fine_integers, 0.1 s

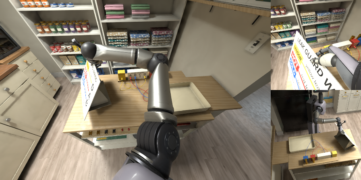R 585 -347 1148, 68 22 -70, 2 -96 -28, 0, tips 14 43 104, 16 56 104, 2 45 108, -10 48 102. Base. Head -58 49. Camera 92 -69 1472, 34 -56 -75, -85 -52 0
58549,-34720,114787,-26662,1315,-10521,0,1449,4262,10378,1640,5628,10449,223,4515,10816,-1020,4807,10175,0,0,0,-10197,8522

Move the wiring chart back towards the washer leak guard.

57175,-35309,114889,-26247,-1038,-10036,0,910,7209,8565,1661,5015,10263,621,1627,8717,-1020,4805,10178,11,-25,3,-10197,8522
